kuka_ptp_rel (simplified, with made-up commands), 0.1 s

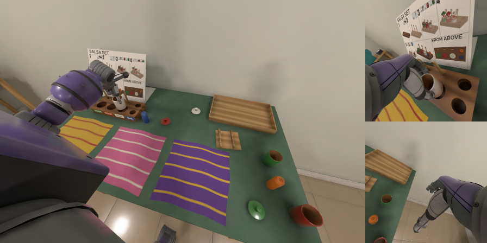R joints 84 75 -42 116 -109 82 -144, 477 -329 312, 0 0 -100, 100 0 0, 96, tips 15 -12 123, 21 106 124, 4 106 125, -13 107 122. L joints 33 63 -1 82 30 -78 59, 451 616 121, 0 0 -100, -43 -90 0, 48, tips 15 -12 124, 24 -75 126, 7 -77 125, -10 -42 57. Torso joints 473. Base. Head 28 48. Camera 135 37 540, 59 31 -74, 47 -88 0

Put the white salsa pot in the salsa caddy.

L: GRIP(34.0)
